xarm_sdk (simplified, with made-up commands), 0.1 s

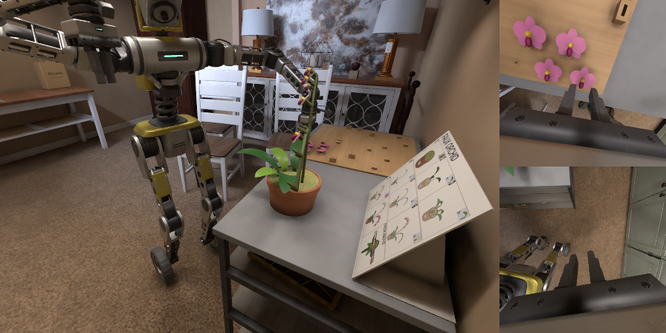R 304 -279 1165, 14 0 -99, 49 -87 7, 19. L 404 486 842, 2 1 -100, 34 -94 0, 26. Base. Camera 1018 -420 1244, -66 59 -46, 66 75 0
right.set_servo_cartesian([304.0, -278.7, 1165.3, 175.8, -7.2, 30.0])
right.set_gripper_position(150)
left.set_servo_cartesian([404.3, 486.0, 841.6, -179.9, -1.4, 19.8])
left.set_gripper_position(199)
base.move(0.0, 0.0, 0.0)

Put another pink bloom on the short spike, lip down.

right.set_servo_cartesian([303.8, -278.9, 1165.3, 175.8, -7.2, 30.0])
left.set_servo_cartesian([405.1, 489.2, 833.6, -179.7, -0.3, 19.8])
base.move(-0.1, 0.0, 0.0)
